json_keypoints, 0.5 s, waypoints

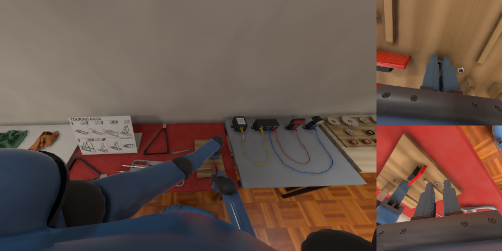R 355 -107 88, 39 15 -91, -88 36 -32, 18. L 520 -97 24, 0 0 -100, 97 26 0, 9. Base. Camera 105 12 902, 61 10 -78, 17 -99 0
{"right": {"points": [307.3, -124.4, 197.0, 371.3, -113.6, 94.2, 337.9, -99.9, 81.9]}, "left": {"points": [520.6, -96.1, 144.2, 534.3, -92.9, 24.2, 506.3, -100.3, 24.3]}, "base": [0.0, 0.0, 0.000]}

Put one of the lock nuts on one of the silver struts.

{"right": {"points": [307.3, -124.5, 197.0, 371.2, -113.7, 94.2, 337.9, -100.0, 82.0]}, "left": {"points": [521.6, -83.4, 164.5, 530.9, -80.4, 44.5, 512.2, -87.7, 44.6]}, "base": [0.1, -0.2, 0.000]}
